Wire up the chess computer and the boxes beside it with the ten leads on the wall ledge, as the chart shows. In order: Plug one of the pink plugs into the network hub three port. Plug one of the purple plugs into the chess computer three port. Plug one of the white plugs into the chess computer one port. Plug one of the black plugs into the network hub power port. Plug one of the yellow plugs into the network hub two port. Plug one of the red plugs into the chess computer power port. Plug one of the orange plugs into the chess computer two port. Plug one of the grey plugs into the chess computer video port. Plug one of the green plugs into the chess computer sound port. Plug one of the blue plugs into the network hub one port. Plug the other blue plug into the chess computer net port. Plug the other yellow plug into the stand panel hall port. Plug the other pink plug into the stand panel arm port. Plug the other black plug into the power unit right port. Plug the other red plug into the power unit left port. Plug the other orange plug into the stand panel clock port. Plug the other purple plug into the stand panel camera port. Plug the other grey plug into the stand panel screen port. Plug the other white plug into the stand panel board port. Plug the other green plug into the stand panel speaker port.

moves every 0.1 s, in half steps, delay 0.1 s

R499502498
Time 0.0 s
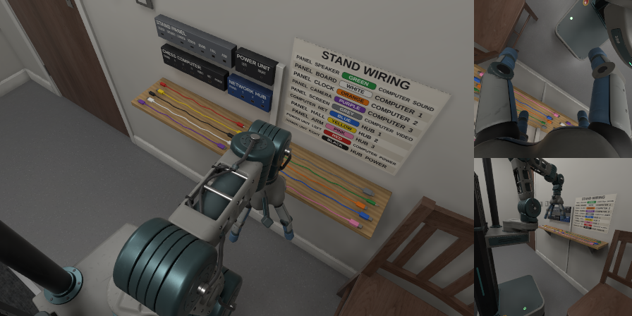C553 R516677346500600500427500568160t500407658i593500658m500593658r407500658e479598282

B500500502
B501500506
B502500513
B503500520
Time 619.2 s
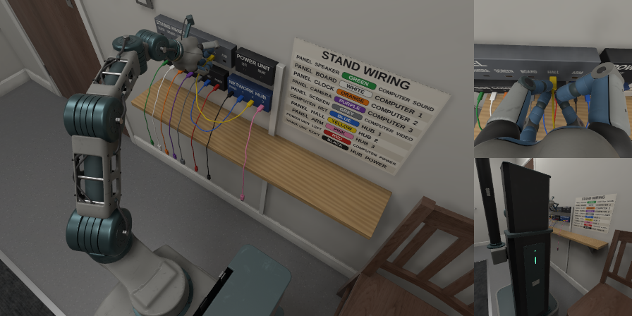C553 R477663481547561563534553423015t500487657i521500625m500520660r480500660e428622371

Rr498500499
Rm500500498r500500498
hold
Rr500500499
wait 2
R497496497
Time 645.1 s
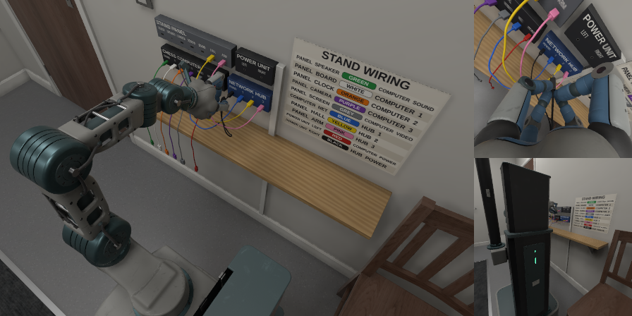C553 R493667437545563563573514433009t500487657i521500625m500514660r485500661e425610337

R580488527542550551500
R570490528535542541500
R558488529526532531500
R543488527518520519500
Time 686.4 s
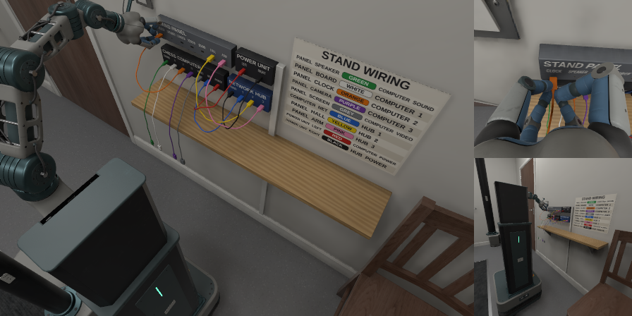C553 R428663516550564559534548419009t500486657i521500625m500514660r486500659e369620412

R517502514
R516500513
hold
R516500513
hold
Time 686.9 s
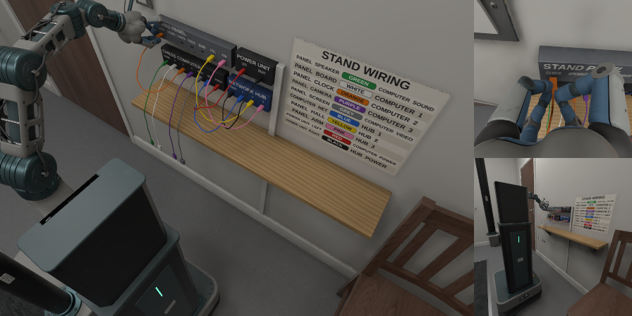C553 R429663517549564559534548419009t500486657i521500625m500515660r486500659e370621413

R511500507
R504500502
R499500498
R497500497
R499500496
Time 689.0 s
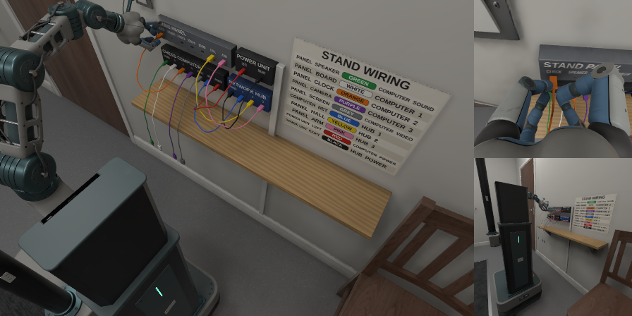C553 R428663516550563559534548419016t500487658i521500625m500522657r479500658e369620411

R499498496
R495494491
R486488480
R479486468499500498500
R473490455495494494500r499500500
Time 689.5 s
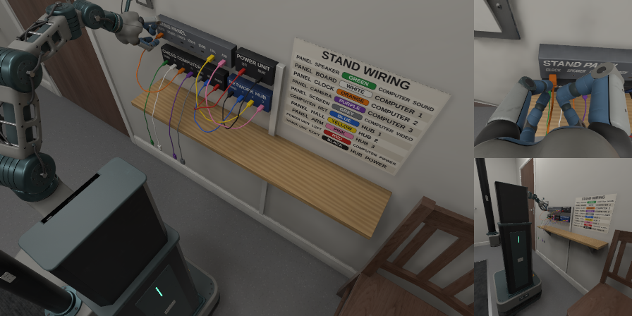C553 R427662514550563559534548419016t500487658i521500625m500522657r479500658e368619409

R468502443487484487500
R468520430479474478500
R469538422473464471500
R472560419465452461500
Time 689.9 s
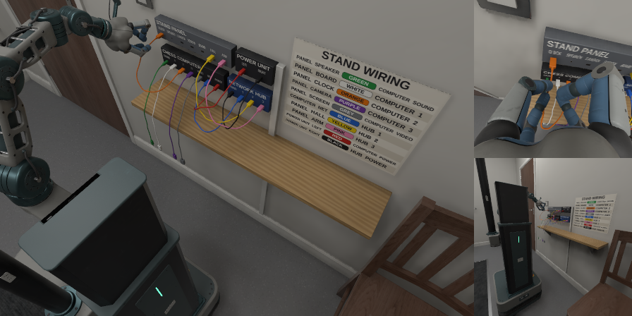C553 R419663500549564560551534421016t500487658i521500625m500522657r478500658e361614393

R477578420459444454500
R481590422455438449500
R484594422454436448500
R488598424455436446500
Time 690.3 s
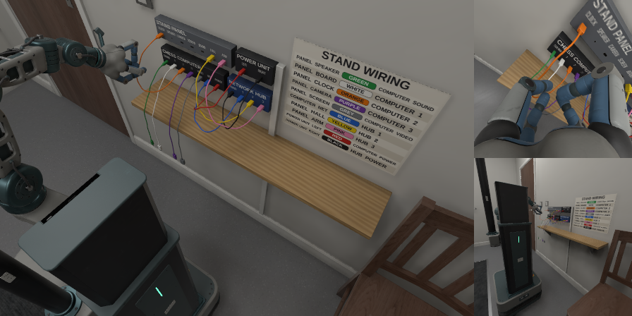C553 R414680483546565560585489448016t500487658i521500625m500522657r478500658e358612381

R495602429457434445500
R500608435455434443500
R504612439457434442500
R509616443456434441500e533524533
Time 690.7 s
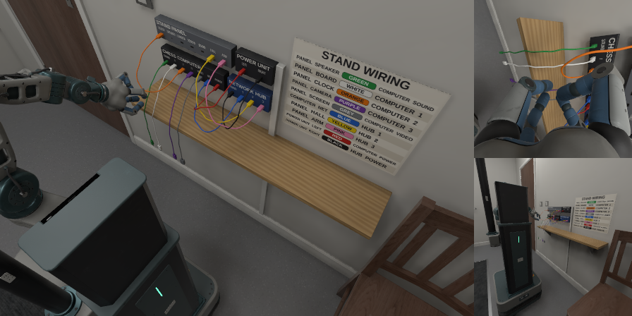C553 R413703468544566561583444502016t500487658i521500625m500522657r478500658e360613381

R513616447457434439500
R516616450458434441500
R518614453460438442500
R520612462463444450500
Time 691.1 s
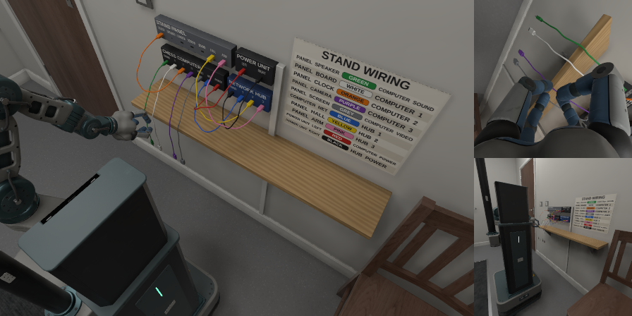C553 R416728457543567561538425555016t500487658i521500625m500522657r478500658e372622392

R518610472468452456500
R518606487475460464500
R516604497478468471500
R515600506484474477500
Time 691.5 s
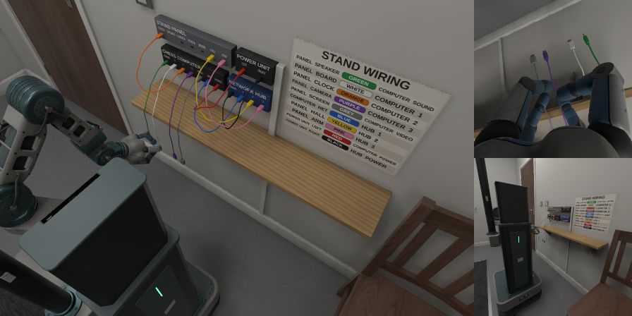C553 R420751452543567561494435576016t500487658i521500625m500522657r478500658e384640401

R513594513487480482500
R510578512490484485500
R509562511493488488500
R508544506494492492500
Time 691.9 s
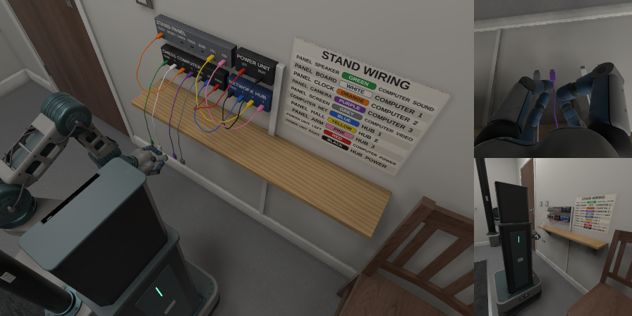C553 R423770454543567561474444579016t500487658i521500625m500522657r478500658e390657406

R505526506496494495500
R503512503
hold
hold
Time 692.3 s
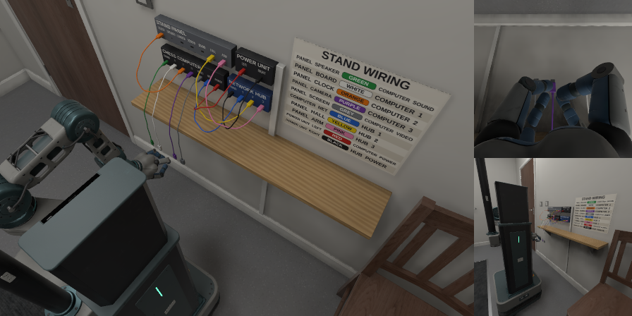C553 R424776455543567561470447579016t500487658i521500625m500522657r478500658e391661407

hold
hold
R504500507494500502500
R510500515491502505500
R519498526485504510500
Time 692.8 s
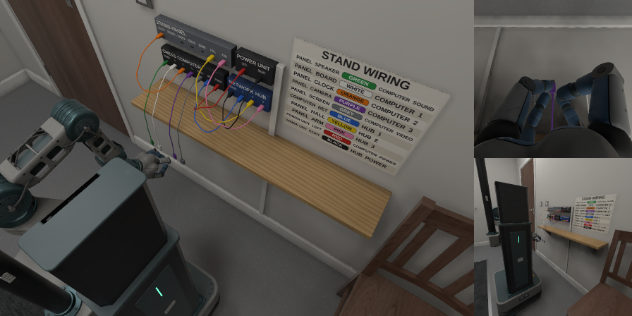C553 R425776456542569558471449581016t500487658i521500625m500522657r478500658e390659408

R523496533480504514500e497476518
R524496535482504513500
R521498532485504510500
R518502524491502508500
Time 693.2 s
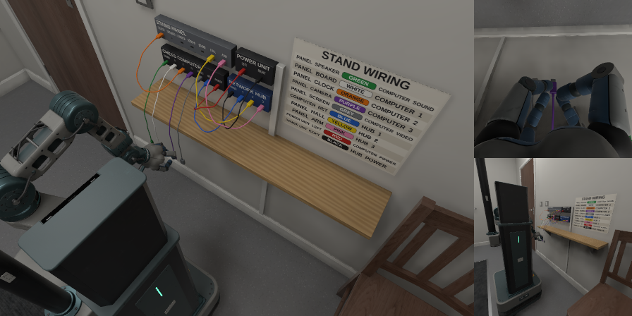C553 R429776463537580548478457588016t500487658i521500625m500522657r478500658e390656413

R515502518
R510502512
R504502507
hold
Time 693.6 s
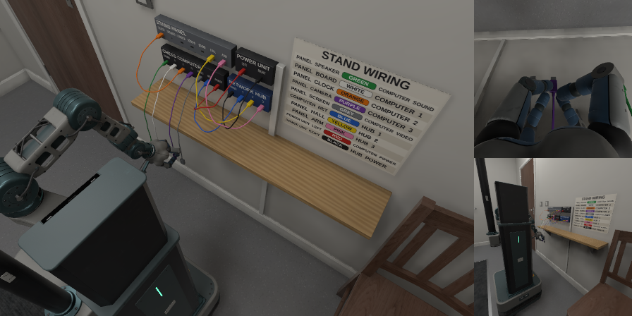C553 R432776466536581547479458588016t500487658i521500625m500522657r478500658e391656414

R501500502
hold
hold
hold
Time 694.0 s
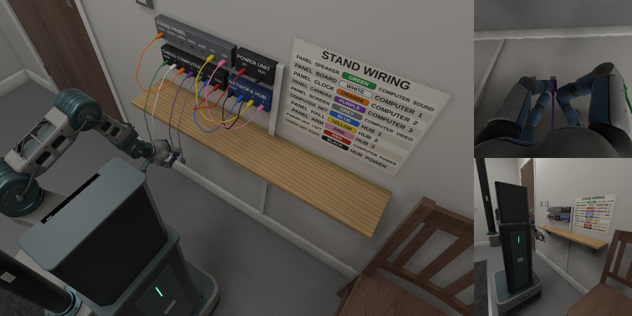C553 R432776466536581547479458588016t500487658i521500625m500522657r478500658e392657414

hold
hold
R501500502
hold
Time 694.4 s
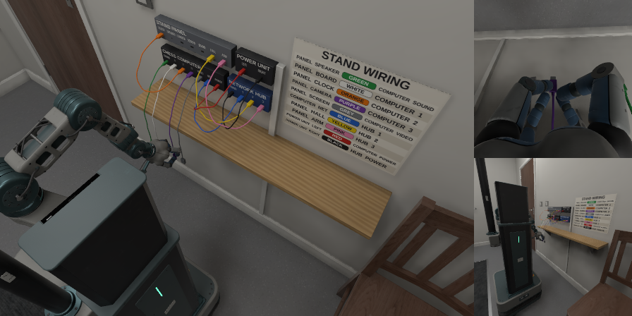C553 R432776466536581547479458588016t500487658i521500625m500522657r478500658e392657414

R501500502
hold
hold
Rm500494500r506500500
